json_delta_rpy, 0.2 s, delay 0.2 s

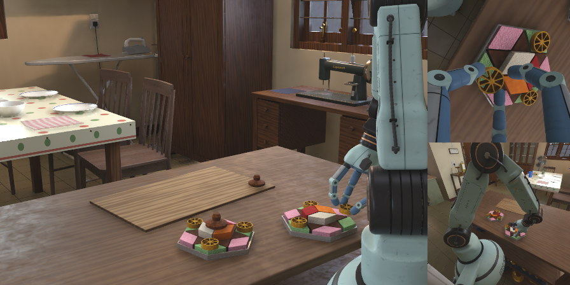R -331 -222 71, 31 -27 -91, -22 -95 20, 37, tips 0 -29 147, 19 11 145, -24 15 147. Base. Camera 846 243 551, -78 -57 -25, -59 81 -1

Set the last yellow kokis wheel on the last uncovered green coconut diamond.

{"arm": {"position": {"x": 0.0, "y": 0.9, "z": -9.1}, "rotation": {"roll": 0.6, "pitch": 0.5, "yaw": -1.6}, "grip": 0.16}}
